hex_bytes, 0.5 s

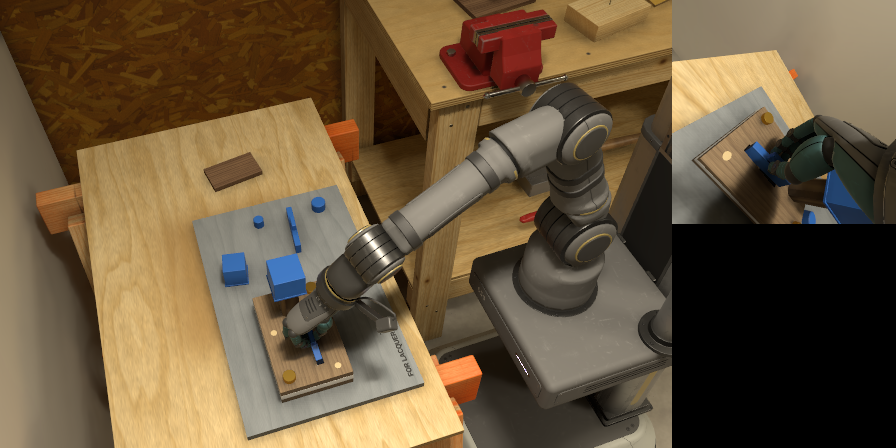R -60 948 574, 1 98 21, -95 8 -31, 4, tips 13 29 104, 20 46 105, 5 46 105. Base. Camera 1776, -2 77 64, 100 2 0

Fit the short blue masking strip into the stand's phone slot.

7F87D584E715974805FFF800800800800800800800800800800800800
